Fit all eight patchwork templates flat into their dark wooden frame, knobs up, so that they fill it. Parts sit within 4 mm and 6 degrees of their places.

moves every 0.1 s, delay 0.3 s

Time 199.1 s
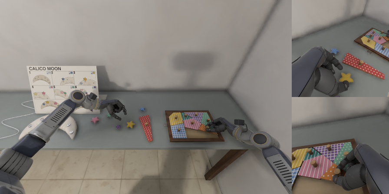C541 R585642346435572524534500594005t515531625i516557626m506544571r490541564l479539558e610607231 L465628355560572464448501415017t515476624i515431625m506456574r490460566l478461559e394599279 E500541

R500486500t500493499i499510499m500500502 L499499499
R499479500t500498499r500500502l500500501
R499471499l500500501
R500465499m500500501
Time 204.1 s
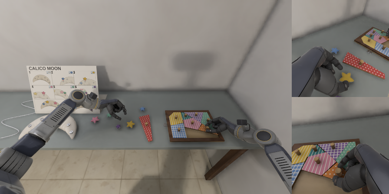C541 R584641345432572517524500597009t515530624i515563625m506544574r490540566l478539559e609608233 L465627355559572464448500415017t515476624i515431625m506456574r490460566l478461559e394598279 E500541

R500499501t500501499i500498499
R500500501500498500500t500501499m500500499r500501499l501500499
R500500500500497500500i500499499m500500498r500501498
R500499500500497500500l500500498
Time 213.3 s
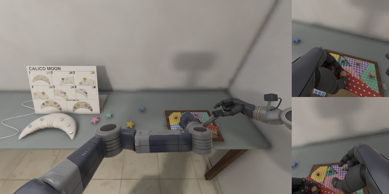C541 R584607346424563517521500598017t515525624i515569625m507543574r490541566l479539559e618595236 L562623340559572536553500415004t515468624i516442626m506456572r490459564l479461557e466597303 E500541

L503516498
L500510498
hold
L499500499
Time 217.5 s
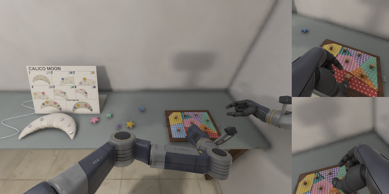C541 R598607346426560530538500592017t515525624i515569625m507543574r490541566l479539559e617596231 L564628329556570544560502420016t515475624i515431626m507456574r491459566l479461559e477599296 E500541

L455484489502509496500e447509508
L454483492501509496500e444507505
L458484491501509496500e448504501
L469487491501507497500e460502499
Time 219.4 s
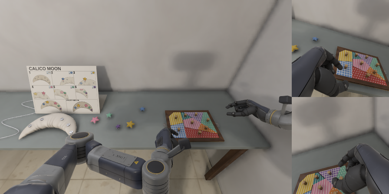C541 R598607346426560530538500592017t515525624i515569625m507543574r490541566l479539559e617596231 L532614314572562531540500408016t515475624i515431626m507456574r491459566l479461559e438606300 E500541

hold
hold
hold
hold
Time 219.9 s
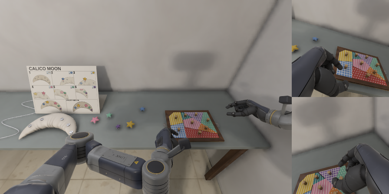C541 R598607346426560530538500592017t515525624i515569625m507543574r490541566l479539559e617596231 L532614314572562531540500408016t515475624i515431626m507456574r491459566l479461559e438606300 E500541

done
